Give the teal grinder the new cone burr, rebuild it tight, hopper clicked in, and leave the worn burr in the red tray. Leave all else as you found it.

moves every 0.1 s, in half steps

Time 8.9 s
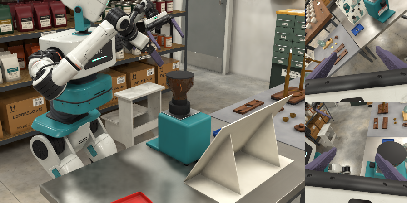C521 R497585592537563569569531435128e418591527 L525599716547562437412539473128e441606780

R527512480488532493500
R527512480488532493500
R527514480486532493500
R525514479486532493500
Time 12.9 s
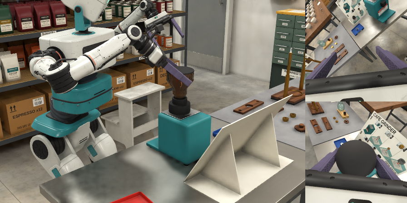C521 R533605580575565507510500400104e427587531 L525599716547562437412539473128e441606780

R500474500
R500482500
R500494500
hold
hold
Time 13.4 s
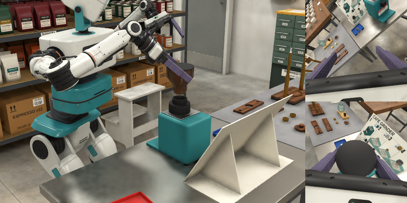C521 R533602581575565507510500400104e427586532 L525599716547562437412539473128e441606780

R491494478500502500500
R481490453500504500500
R473486428500506500500
R469488412500508500500
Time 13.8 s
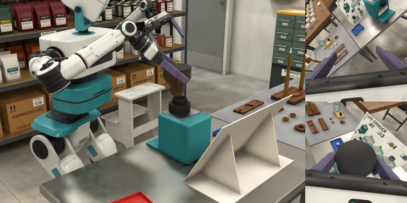C521 R528600569576565504506500400104e421586529 L525599716547562437412539473128e441606780

R470494402500508500500
R472498398500508500500e441508480
R474506397500508500500e444508484
R479514396500508500500e447512487
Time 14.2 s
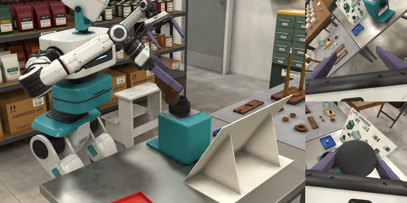C521 R522600546576565500500500400104e408588524 L525599716547562437412539473128e441606780

R482524398500510500500
R486532399499510502500
R491538403500508500500
R497548405498508499500
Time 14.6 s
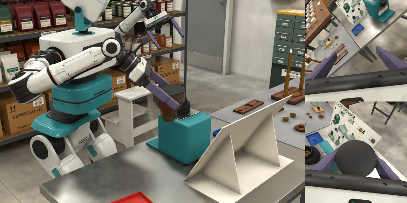C521 R519608524576565496494500400104e400592523 L525599716547562437412539473128e441606780

R503558410498510499500
R508564415500510500500
R510570421500508500500
R514574426500508500500
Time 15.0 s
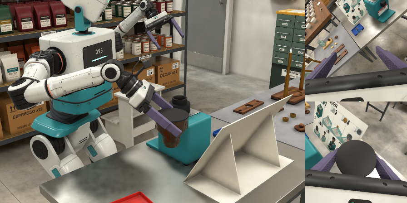C521 R521623506575565491488500401104e398598522 L525599716547562437412539473128e441606780

R518578434498510499500
R520582441498510499500
R522586446500508500500
R524590451500508500500
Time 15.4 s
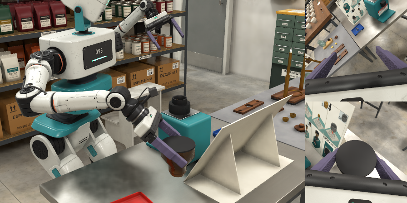C521 R526641493574565487482500402104e403604524 L525599716547562437412539473128e441606780

R526592458498510499500
R524592464498510499500
R520582475500508500500e534526512
R514566484500506500500e526520512
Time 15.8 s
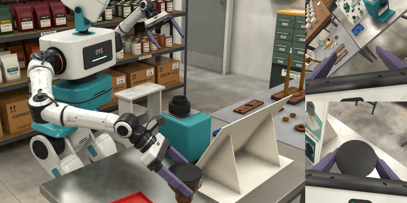C521 R530661486573565482476500403104e411611526 L525599716547562437412539473128e441606780

R508546495e516516508
R502530501
R500514500
hold
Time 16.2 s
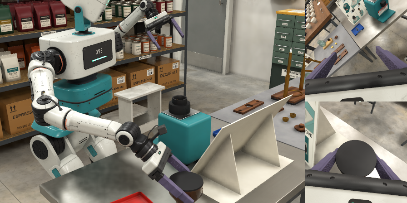C521 R531666485573565481475500403104e413614528 L525599716547562437412539473128e441606780

hold
R501502503500500500522
hold
hold
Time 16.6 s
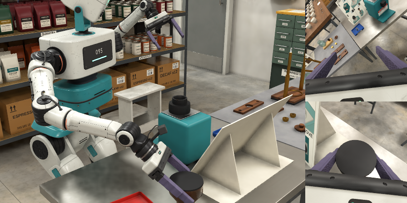C521 R531666485573565481475500403104e413614528 L525599716547562437412539473128e441606780

R500502500
hold
hold
R500496500
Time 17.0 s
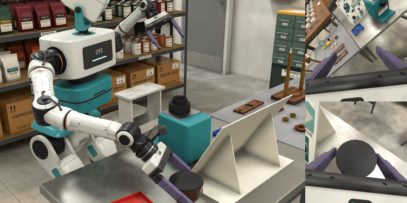C521 R531666485573565481475500403126e413614528 L525599716547562437412539473128e441606780

R500476500
R500450500500500500482
R498430499502502501500
R494420504505506504500
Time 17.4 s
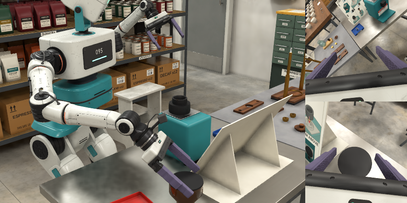C521 R530655485573566481474501404124e412610526 L525599716547562437412539473128e441606780

R482414519510514508500
R470414534514522514500
R462418546517528517500
R463422559518528520500
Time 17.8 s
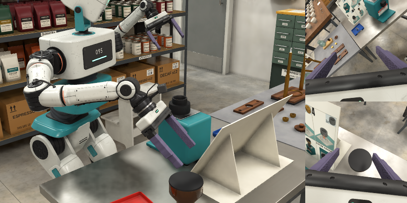C521 R524636494562575476457507410108e410600524 L525599716547562437412539473128e441606780

R464428568518528520500
R469432578519528518500
R475440587519528518500
R480448595518528520500
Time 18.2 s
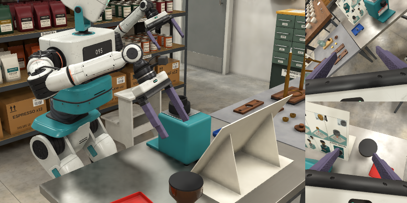C521 R518622511547585476438512423108e414590526 L525599716547562437412539473128e441606780

R486456601518528520500
R493464606519528518500
R499474608521528518500e567460538
R504482610520528520500e570460547
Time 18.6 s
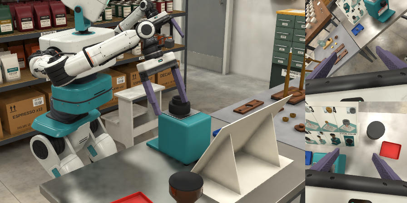C521 R516614534530593480421512440108e427582532 L525599716547562437412539473128e441606780

R510490612518528520500e572466554
R514496612519528518500e567468556
R519502611519528518500e562462563
R524508609517526517500e562470570
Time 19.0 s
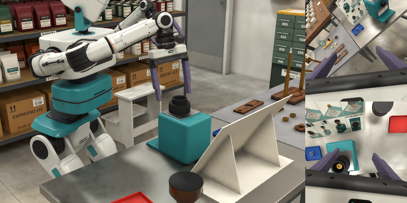C521 R520614558513599489409507460108e442574545 L525599716547562437412539473128e441606780

R527512606517526517500e562482576
R527514600518526515500e558498575
R524514579513522511500
R518512556510514508500
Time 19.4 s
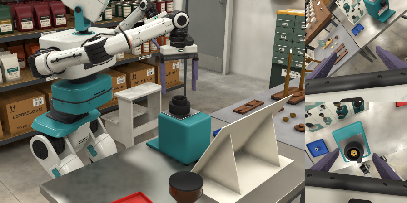C521 R525616578501600498403501478108e454572561 L525599716547562437412539473128e441606780

R509508529505506504500
R501504509502502501500
R500500500
hold
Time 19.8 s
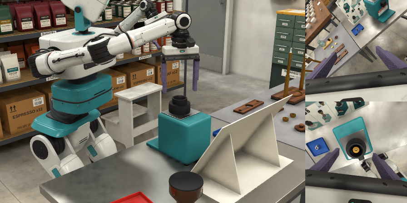C521 R526617580500600500402500480108e456573564 L525599716547562437412539473128e441606780

hold
R501516498
R501534498
R500550500
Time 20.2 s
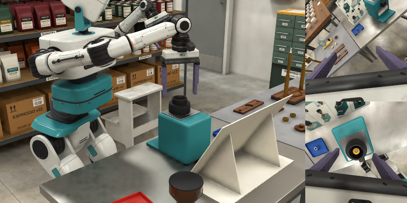C521 R526622580500600500402500479108e456574563 L525599716547562437412539473128e441606780

R499558502
R500556500
R501548498
R500536500
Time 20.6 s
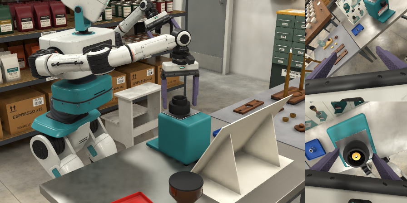C521 R526634580500600500402500479108e456581559 L525599716547562437412539473128e441606780

R500524500
R500512500
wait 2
R500500500500500500460
R500500500500500500460
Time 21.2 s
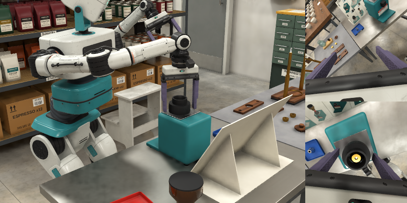C521 R526636580500600500402500479108e455582558 L525599716547562437412539473128e441606780

R500500500500500500460
hold
R500500500500500500460
R500500500500500500490
R500500500500500500490
R500500500500500500490
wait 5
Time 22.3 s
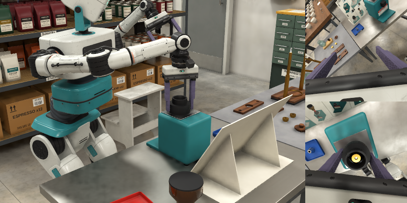C521 R526636580500600500402500480082e455582558 L525599716547562437412539473128e441606780

R502500501500454500500
R502500501500408500500
R502498501500390500500
R502498501500390500500
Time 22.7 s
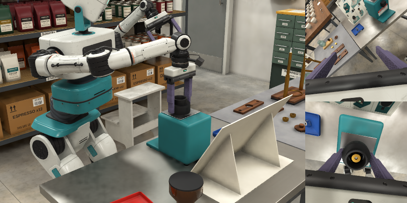C521 R526636580500600500435500424082e456583558 L525599716547562437412539473128e441606780

R502498501500390500500
R502498501500390500500
R502498501500390500500
R502498501500390500500
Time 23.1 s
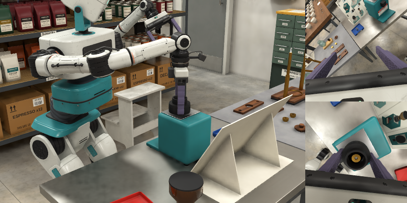C521 R526636580500600500513500401082e456583558 L525599716547562437412539473128e441606780

R502498501500390500500
R502498501500390500500
R502498501500392500500
R501498503500392500500
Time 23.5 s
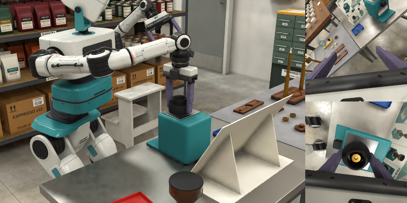C521 R526636580500600500582500442082e456583558 L525599716547562437412539473128e441606780

R501498503500390500500
R501498503500390500500
R501498503500390500500
R501498503500390500500
